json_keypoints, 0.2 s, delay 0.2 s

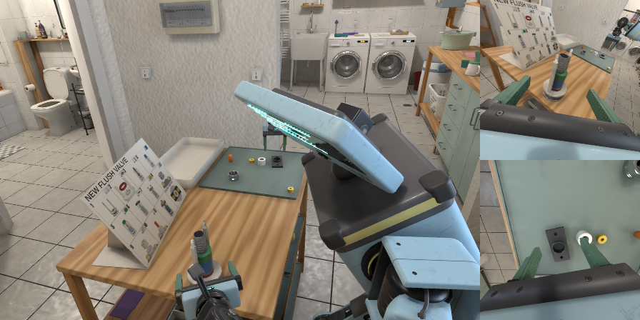R 271 -697 905, 1 1 -100, 100 -1 1, 76. L 467 114 978, 28 -91 -30, -95 -30 2, 110. Base. Camera 327 641 1553, 7 -88 -47, -100 -5 -6
{"right": {"points": [269.8, -697.3, 1024.8, 223.6, -695.9, 904.1, 319.3, -697.2, 905.4]}, "left": {"points": [433.7, 223.2, 1014.1, 405.4, 94.3, 979.3, 529.4, 133.3, 977.0]}, "base": [0.0, 0.0, 0.000]}

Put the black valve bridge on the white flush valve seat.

{"right": {"points": [256.9, -737.1, 994.6, 210.3, -736.8, 874.1, 306.0, -738.8, 875.1]}, "left": {"points": [433.8, 223.3, 1013.8, 405.5, 94.4, 979.0, 529.5, 133.3, 976.7]}, "base": [0.0, 0.1, 0.000]}
